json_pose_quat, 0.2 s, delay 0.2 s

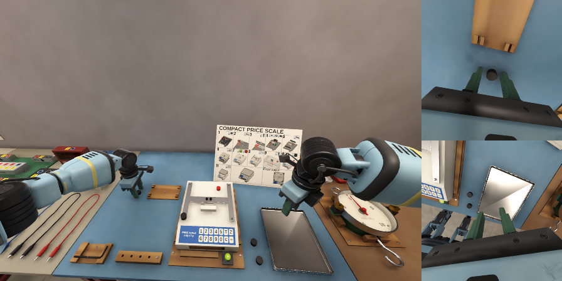R 379 -237 185, 1 0 -100, 51 -86 0, 33. L 549 369 14, -1 0 -100, -100 0 1, 40. Base. Camera 116 3 602, 84 3 -55, 3 -100 0
{"right": {"position": [0.379, -0.237, 0.185], "rotation": [0.000, -0.965, -0.263, -0.003], "gripper": 0.033}, "left": {"position": [0.549, 0.369, 0.014], "rotation": [0.005, 0.707, -0.707, -0.002], "gripper": 0.040}, "base": [0.000, 0.000, 0.000]}

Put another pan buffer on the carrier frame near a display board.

{"left": {"position": [0.549, 0.370, 0.014], "gripper": 0.000}}
